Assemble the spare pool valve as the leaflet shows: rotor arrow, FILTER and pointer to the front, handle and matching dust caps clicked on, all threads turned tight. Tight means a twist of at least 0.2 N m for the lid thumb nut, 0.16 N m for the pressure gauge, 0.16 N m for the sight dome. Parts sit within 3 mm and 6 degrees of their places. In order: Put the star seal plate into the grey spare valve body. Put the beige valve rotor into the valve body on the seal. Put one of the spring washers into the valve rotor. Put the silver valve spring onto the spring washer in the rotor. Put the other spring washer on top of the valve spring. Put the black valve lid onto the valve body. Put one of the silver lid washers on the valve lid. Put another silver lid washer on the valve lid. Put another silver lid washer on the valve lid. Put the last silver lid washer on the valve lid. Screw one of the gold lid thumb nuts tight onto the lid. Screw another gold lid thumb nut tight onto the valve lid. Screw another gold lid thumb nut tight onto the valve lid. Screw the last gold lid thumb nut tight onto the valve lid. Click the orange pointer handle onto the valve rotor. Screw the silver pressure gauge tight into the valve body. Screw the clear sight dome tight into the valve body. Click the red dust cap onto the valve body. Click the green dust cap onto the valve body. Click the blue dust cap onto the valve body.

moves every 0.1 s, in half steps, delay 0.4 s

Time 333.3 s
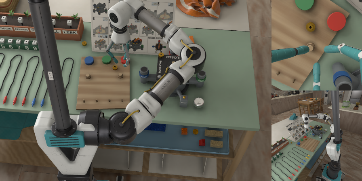C555 R471830522498600493599503510036t500476699i521512699m479512700e543767475

R493510501502496501500
hold
hold
hold
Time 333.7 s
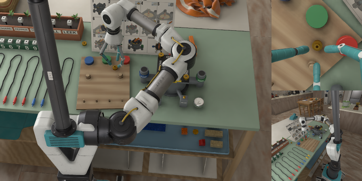C555 R465838526497600491598504521036t500476699i521512699m479512700e539771479

R498498499
R498502499
R498508499
R496512498
R496512498
R496512498
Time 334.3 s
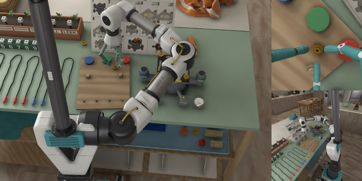C555 R465838526497600492597505522036t500476699i521512699m479512700e539771479

R498512499
R498512499
R499512497
R499512497
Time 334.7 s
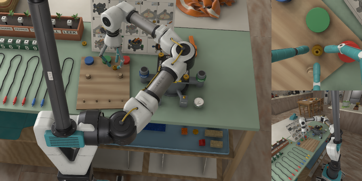C555 R465840526497600492597505522036t500476699i521512699m479512700e539772479

R499514497
R498512499
R498510499
R496506498
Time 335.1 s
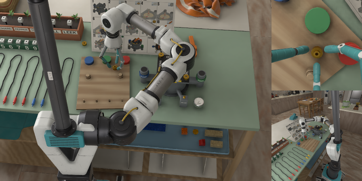C555 R465843526497600492597505522036t500476699i521512699m479512700e539774479

hold
hold
R498498499i501500501
hold
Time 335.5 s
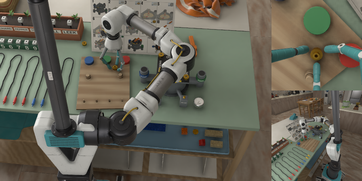C555 R465845526497600492597505522036t500476699i521512699m479512700e539775479

hold
Ri502500501
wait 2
R497498496t500503500i498498500m504498500
Rt500504500i496497500m505497500
Rt500504500
Rt500504500i496497500m505497500
Rt500504500i496498500m505497500
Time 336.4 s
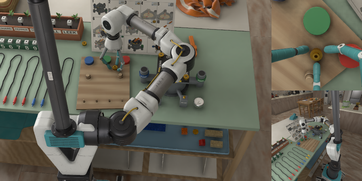C555 R465845526497600492597504522035t500476699i520512699m479512700e539774480

Rt500504500i496498500m505497500
Rt500499500i496498500m500500499
Rt500504499i494497498m507496497
Rt500511496i486492495m515491494
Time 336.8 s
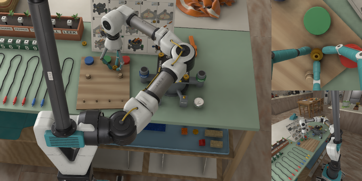C555 R465845526497600492597504522024t500481699i516509699m485509700e539775480

Rt500514495i484491493m519489493
R498492499t500511496i486492494m516491494
R496472498t500510497
R493456497502502496500i486493495m516490494
